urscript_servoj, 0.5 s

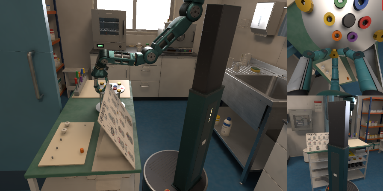R joints -62 37 60 -36 -79 -114, 384 436 174, 0 0 -100, -100 4 0, 19, tips 0 -20 152, 14 8 151, -14 8 152. Torso joints 827. Base. Camera -578 985 655, 65 -63 -43, -68 -73 5
servoj([-1.0822, 0.6423, 1.0432, -0.6340, -1.3776, -1.9944])
rq_move(223)
set_thumb([0.000, -0.020, 0.152])
set_index([0.014, 0.008, 0.151])
set_middle([-0.014, 0.008, 0.152])
set_torso([0.827])
set_base([0.000, 0.000, 0.0000])

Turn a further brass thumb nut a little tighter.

servoj([-1.0799, 0.6501, 1.0309, -0.6384, -1.3785, -1.9848])
rq_move(212)
set_thumb([0.000, -0.023, 0.151])
set_index([0.016, 0.010, 0.151])
set_middle([-0.017, 0.010, 0.152])
set_base([0.000, 0.000, -0.0003])
